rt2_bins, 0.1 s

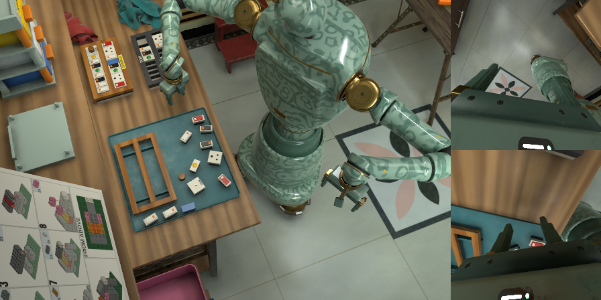R 382 -344 853, 1 -1 -100, -100 -3 -1, 57. L 329 378 987, 0 0 -100, 0 -100 0, 110. Base. Camera 929 444 2214, -34 -32 -89, -70 72 1

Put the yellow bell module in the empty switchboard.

0 138 147 128 128 129 135 124 128 128 128 128 128 128 0 128 128 128
